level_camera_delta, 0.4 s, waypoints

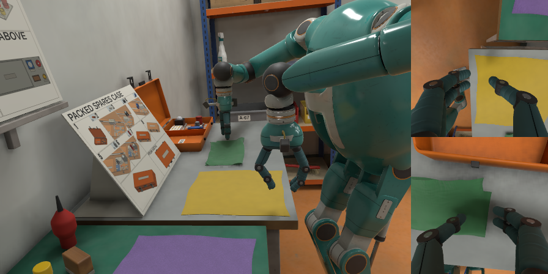R 49 362 1178, -1 100 -3, -1 3 100, 48, tips 0 -33 146, 12 32 147, -12 32 147. L 147 334 664, 1 100 0, -98 1 18, 32, tips 0 25 145, 12 -24 146, -12 -24 146. Base. Camera 400, -3 30 95, 100 9 0

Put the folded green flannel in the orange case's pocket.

R487524504500509499501t500500500i500501500m500500500 L502500496499500500501t500500500i500500500m500500500 B500500500
